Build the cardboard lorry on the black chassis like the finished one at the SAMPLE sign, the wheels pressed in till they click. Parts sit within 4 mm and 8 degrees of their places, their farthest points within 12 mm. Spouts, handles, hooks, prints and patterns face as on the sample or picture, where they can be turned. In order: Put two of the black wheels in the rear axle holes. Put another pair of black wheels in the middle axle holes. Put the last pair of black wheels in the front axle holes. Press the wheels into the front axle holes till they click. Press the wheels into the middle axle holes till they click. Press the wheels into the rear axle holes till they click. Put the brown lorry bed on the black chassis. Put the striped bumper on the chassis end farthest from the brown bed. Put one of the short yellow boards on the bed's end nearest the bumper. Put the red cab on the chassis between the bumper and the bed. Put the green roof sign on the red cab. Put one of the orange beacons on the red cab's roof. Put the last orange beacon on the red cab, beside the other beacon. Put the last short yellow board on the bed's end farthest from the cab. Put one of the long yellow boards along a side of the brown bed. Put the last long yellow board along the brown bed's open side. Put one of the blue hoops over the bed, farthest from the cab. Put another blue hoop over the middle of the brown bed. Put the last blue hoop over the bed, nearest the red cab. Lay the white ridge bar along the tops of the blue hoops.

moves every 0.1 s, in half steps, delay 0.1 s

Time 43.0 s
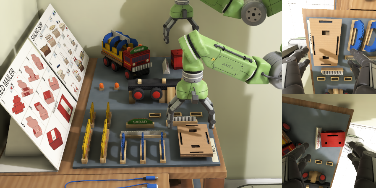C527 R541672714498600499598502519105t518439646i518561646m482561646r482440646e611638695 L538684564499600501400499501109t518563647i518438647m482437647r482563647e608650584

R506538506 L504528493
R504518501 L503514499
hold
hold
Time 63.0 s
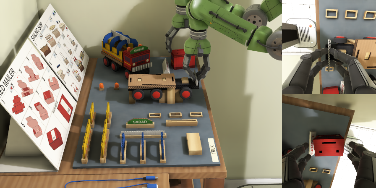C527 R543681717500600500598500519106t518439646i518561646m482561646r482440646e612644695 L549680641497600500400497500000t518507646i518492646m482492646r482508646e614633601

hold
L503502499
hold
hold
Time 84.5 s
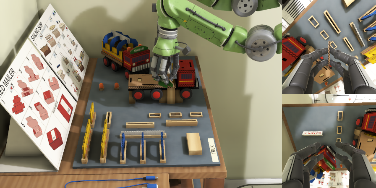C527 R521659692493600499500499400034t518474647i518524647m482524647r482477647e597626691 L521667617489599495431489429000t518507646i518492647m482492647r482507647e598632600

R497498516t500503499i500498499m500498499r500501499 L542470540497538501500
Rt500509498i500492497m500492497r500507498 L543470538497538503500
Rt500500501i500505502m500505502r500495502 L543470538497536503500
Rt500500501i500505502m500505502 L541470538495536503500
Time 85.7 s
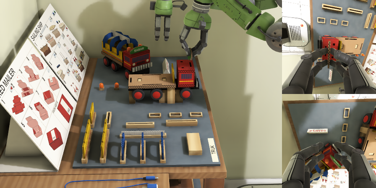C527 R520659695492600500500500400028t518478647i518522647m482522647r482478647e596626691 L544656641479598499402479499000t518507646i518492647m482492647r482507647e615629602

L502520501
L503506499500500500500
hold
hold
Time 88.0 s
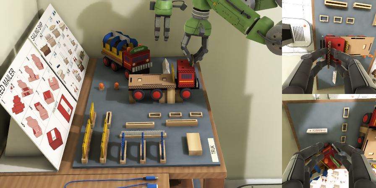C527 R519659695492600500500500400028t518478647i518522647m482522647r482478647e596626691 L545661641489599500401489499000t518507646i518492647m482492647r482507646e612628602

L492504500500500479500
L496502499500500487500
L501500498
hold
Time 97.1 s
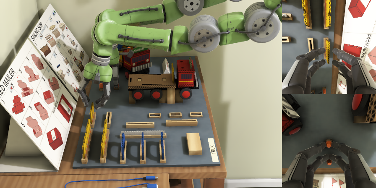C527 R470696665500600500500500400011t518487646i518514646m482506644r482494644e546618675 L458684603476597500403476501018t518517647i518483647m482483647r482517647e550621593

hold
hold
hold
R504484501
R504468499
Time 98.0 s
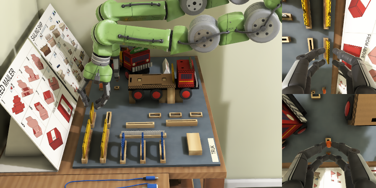C527 R472686664500600500500500400011t518487647i518513647m482506644r482494644e549618674 L458684603476597500403476501018t518517647i518483647m482483647r482517647e550621593

R576442463
R586452458
R593458456e562514488
R593460456e564506491 Le496498501
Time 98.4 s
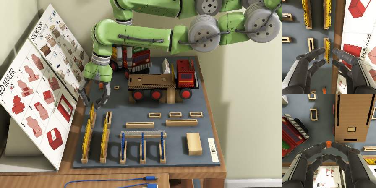C527 R489672655499600500500500400011t518487647i518513647m482506644r482494644e567621672 L458683603476597500403476501018t518517647i518483647m482483647r482517647e550621593

R591460455
R593460456
R593460456
R593458456e552490495
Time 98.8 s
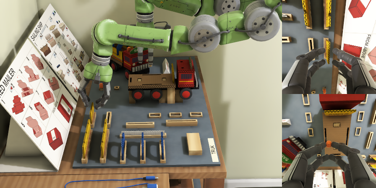C527 R508663646499600500500500400011t518487647i518513647m482506644r482494644e582619671 L458684603476597500403476501018t518517647i518483647m482483647r482517647e550621593

R591460455e549496496
R584466459e543498497
R569486467e532504499
R551508476e525512501
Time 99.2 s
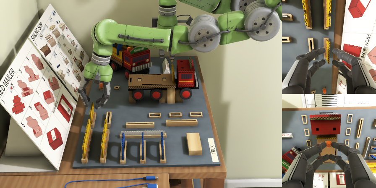C527 R526656637499600500500500400011t518487647i518513647m482506644r482494644e592620671 L458683603476597500403476501018t518517647i518483647m482483647r482517647e550621593

R531522487e512518502 Le498500499
R514526494
R505518497
R502506501
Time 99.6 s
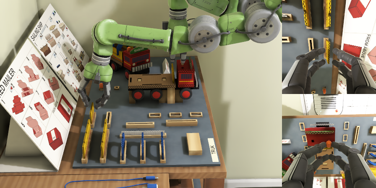C527 R532660634500600500500500400011t518487647i518513647m482506644r482494644e595624671 L458683603476597500403476501018t518517647i518483647m482483647r482517647e550622593

hold
hold
hold
R503502499502500501500
R503506499
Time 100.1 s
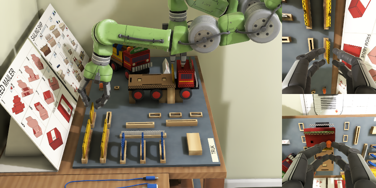C527 R532661634500600501500501400011t518487647i518513647m482506644r482494644e594624671 L458683603476597500403476501018t518517647i518483647m482483647r482517647e550622593

R502508501502500501500
R502506501
R503504499
R504504501
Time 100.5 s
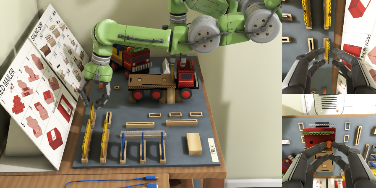C527 R532662634500600502500502400011t518487647i518513647m482506644r482494644e595625671 L458683603476597500403476501018t518517647i518483647m482483647r482517647e550622593

R504504501
hold
hold
R502504501
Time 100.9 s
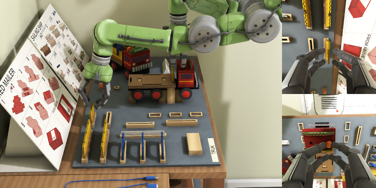C527 R532663634500600501500501400011t518487647i518513647m482506644r482494644e595625671 L458683603476597500403476501018t518517647i518483647m482483647r482517647e550622593

R502508501499500497500
R502512501
R502512501
R502508501
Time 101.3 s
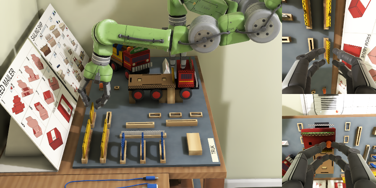C527 R532664634501600501500501400011t518487647i518513647m482506644r482494644e594626671 L458683603476597500403476501018t518517647i518483647m482483647r482517647e550622593

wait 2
R504502501t500506498i500492497m500496498r500504498
R504500501t501500500i500499500m500499500r500501500
Rt500499500i500501500m500501500r500499500
Rt500498500i500501500m500502500r500498500
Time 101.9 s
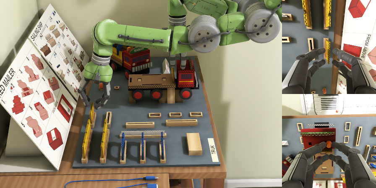C527 R532664634501600501500501400013t519485647i518515647m482507644r482493644e594626671 L458683603476597500403476501018t518517647i518483647m482483647r482517647e550622593

Rt500498500i500502500m500502500r500498500
R502498501t500497500i500503500m500503500r500497500
Rt500493499i500508499m500511501r500490501
Rt500495500i500508500m500512502r500489502
Ri500505500m500510502r500490502
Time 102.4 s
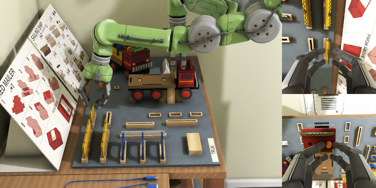C527 R532664634501600501500501400024t519480646i518520646m482513645r482486645e594626671 L458683603476597500403476501018t518517647i518483647m482483647r482517647e550622593

R502496501i500501500m500506501
R502486501
R501474503
R490464505499500502500
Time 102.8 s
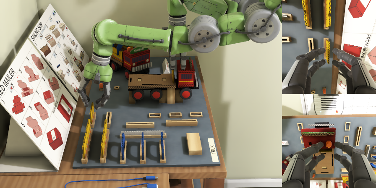C527 R532662634501600501500501400028t519478647i518522647m482521646r482479646e594624671 L458683603476597500403476501018t518517647i518483647m482483647r482517647e550622593

R476466511501500504500r500499500
R454488521500500508500
R432514529499500510500
R418530533501500511500e457528497 Le497496501
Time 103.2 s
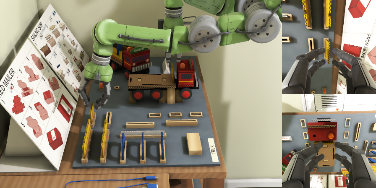C527 R524658637497600501500501400028t519478647i518522647m482522646r482478646e589624670 L458683603476597500403476501018t518517647i518483647m482483647r482517647e550622593

R411534537500500513500
R410536539500500515500
R410536539499500516500
R410538539499500516500
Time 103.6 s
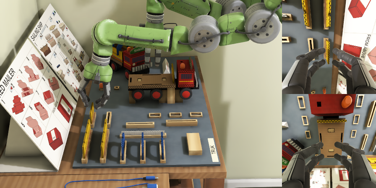C527 R504666645490599501500501400028t519478647i518522647m482522646r482478646e578630670 L458683603476597500403476501018t518517647i518483647m482483647r482517647e550621593

R410538539499500516500
R410536539499500516500
R408536539502500515500
R409538537502500515500
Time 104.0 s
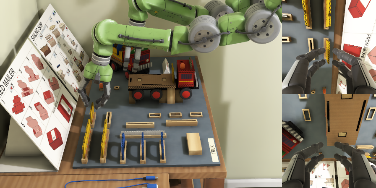C527 R484674654480598500500500400028t519478647i518522647m482522646r482478646e568632672 L458683603476597500403476501018t518517647i518483647m482483647r482517647e550621593

R411538537499500516500
R410538539499500516500
R415538536499500516500
R435546528500500513500
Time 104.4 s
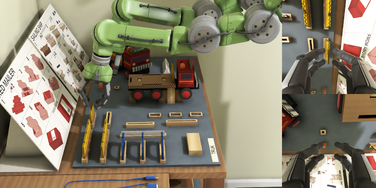C527 R467682661472596500500500400028t519478647i518522647m482522646r482478646e560631674 L458683603476597500403476501018t518517647i518483647m482483647r482517647e550621593

R459554519500500508500
R481548509500500506500
R497534503
R504518499
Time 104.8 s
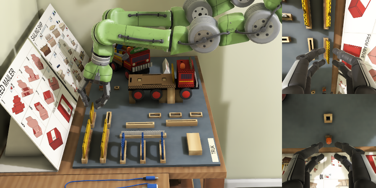C527 R456694665467594500500500400028t519478647i518522647m482522646r482478646e554629675 L458683603476597500403476501018t518517647i518483647m482483647r482517647e550622593

hold
hold
hold
Rt500504499i500497500m500498500r500502500
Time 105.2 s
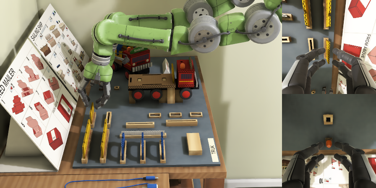C527 R456695665466594500500500400028t519478647i518522647m482522646r482478646e554630675 L458683603476597500403476501018t518517647i518483647m482483647r482517647e550621593

Rt500506499i500495500m500496500r500504500
R502498501t500505500
Rt500504500i500495500m500496500r500504500
Rt500504500i500495500m500496500r500504500
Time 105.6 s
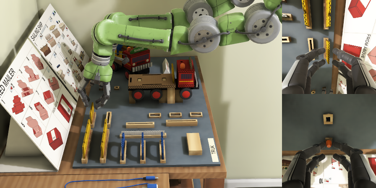C527 R456695665466594500500500400019t519484646i518518647m482518646r482482646e554630675 L458683603476597500403476501018t518517647i518483647m482483647r482517647e550621593

Rt500505500i500495500m500496500r500504500
Ri500495500m500496500r500504500
Rt500499500i500500499m500496500r500504500
Ri500500499m500496500r500504500
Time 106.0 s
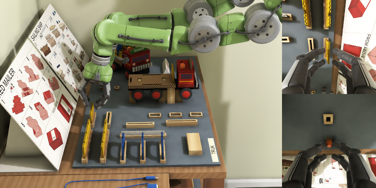C527 R456695665466594500500500400013t519486647i518515647m482514646r482486646e554630675 L458683603476597500403476501018t518517647i518483647m482483647r482517647e550621593

Rt500504498i500494498m500498499r500502499
Rt500509497i500488496m500493497r500507497
Rt500513496i500483494m500489495r500511495
Rm500489495r500511495
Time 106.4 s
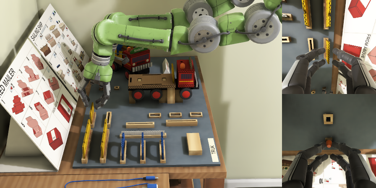C527 R456695665466594500500500400011t519487646i518514646m482508645r482492645e554630675 L458683603476597500403476501018t518517647i518483647m482483647r482517647e550621593

Rm500493497r500507497
Ri500483493
hold
Rt500511495
R503496499
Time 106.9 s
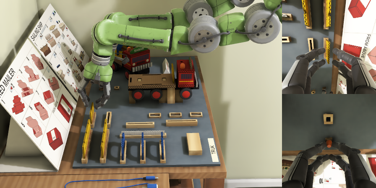C527 R456695665466594500500500400011t519488647i518514647m482506644r482494644e554630675 L458683603476597500403476501018t518517647i518483647m482483647r482517647e550621593

R503486499
R506472500
R518452497
R533442494
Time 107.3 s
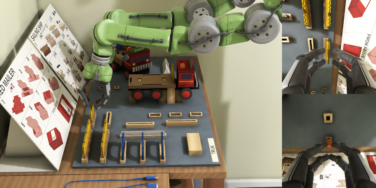C527 R456691665466594500500500400011t519488647i518514647m482506644r482494644e554630675 L458683603476597500403476501018t518517647i518483647m482483647r482517647e550621593

R558442489
R581450483
R593456479
R594458479
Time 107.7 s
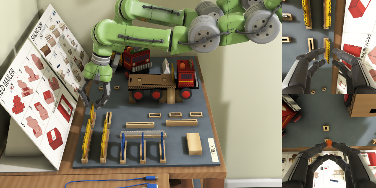C527 R469679662465594500500500400011t519488647i518514647m482506644r482494644e564634675 L458683603476597500403476501018t518517647i518483647m482483647r482517647e550621593

R594460479
R594460479
R595460477
R594460479
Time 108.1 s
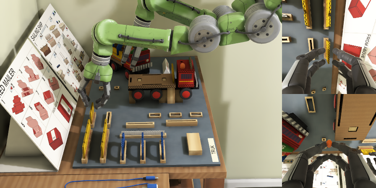C527 R492669657465594500500500400011t519488647i518514647m482506644r482494644e584639675 L458683603476597500403476501018t518517647i518483647m482483647r482517647e550621593

R594460479501500498500
R595458477
R595458477
R594460479
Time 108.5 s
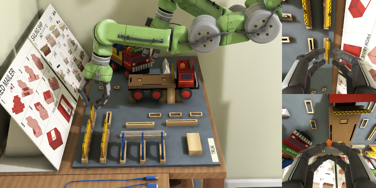C527 R512660652465594500499500400011t519488647i518514647m482506644r482494644e598638677 L458683603476597500403476501018t518517647i518483647m482483647r482517647e550621593

R592462480e553488512
R585468482e545492512
R567488485e538498514
R548510488e531502514
